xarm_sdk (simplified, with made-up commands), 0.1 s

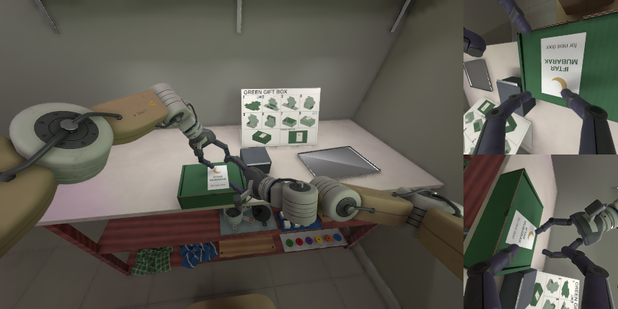R 454 -42 955, 76 53 -38, 35 17 92, 70, tips 0 -44 146, 0 42 146. L 548 -13 927, 1 -50 -87, -2 87 -50, 50, tips 0 43 149, 0 -23 147. Base. Head -6 40. Camera 112 -10 1323, 76 -8 -65, -11 -99 0
right.set_servo_cartesian([453.5, -41.8, 954.8, 112.7, -3.5, 123.5])
right.set_gripper_position(471)
right.move_thumb(0.0, -44.0, 145.6)
right.move_index(0.0, 42.4, 146.2)
left.set_servo_cartesian([548.3, -12.7, 926.6, -150.2, 0.1, -178.9])
left.set_gripper_position(334)
left.move_thumb(0.0, 43.0, 148.9)
left.move_index(0.0, -23.2, 146.6)
base.move(0.0, 0.0, 0.0)
head.move(-6.1, 39.9)

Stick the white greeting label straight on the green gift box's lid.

right.set_servo_cartesian([457.0, -90.7, 962.3, 106.2, 0.1, 127.0])
right.set_gripper_position(472)
right.move_thumb(0.0, -44.2, 145.7)
right.move_index(0.0, 42.7, 146.2)
left.set_servo_cartesian([518.7, -13.6, 919.0, -150.1, 0.0, -179.0])
left.set_gripper_position(225)
left.move_thumb(0.0, 24.9, 146.3)
left.move_index(0.0, -23.2, 146.5)
base.move(-0.1, 0.0, 0.0)
